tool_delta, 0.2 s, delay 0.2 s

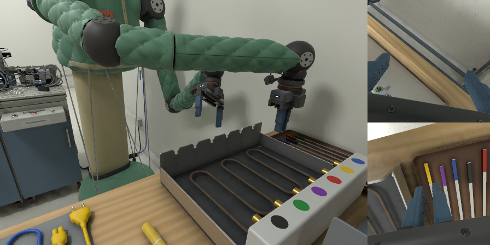R 309 254 590, 0 100 0, 83 0 56, 13. L 98 271 692, -10 74 -67, 70 53 48, 110. Camera 326, 1 38 92, 100 -2 0

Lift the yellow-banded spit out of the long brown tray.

R476500503500495500500 L500500500500500500500
